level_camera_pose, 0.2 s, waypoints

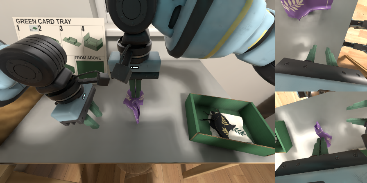R -6 230 217, 0 100 1, -100 0 0, 2. L -130 297 166, 21 98 0, 1 0 -100, 31. Base. Head 0 46. Camera 1148, 0 72 70, 100 0 0
R498557304500600501400500500002 L467574292521598500501500400031 B500500500 E500500

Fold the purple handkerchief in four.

R498559304500600501400500500003
